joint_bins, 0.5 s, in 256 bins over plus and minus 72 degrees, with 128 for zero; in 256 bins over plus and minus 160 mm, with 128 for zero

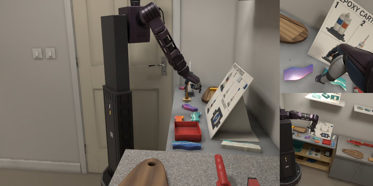R joints 78 122 -141 113 -25 -16 134, 146 -481 975, 10 19 -98, 73 -68 -6, 41, tips 13 2 104, 13 76 105, 5 36 62, -9 34 56, -18 32 50. Torso joints 859. Base. Camera -701 -1571 1330, 42 87 -26, 90 -44 -3

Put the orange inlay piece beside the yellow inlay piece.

164 164 129 84 113 187 108 131 128 128 128 128 128 128 128 128 128 128 128 128 128 128 128 128 128 128 128
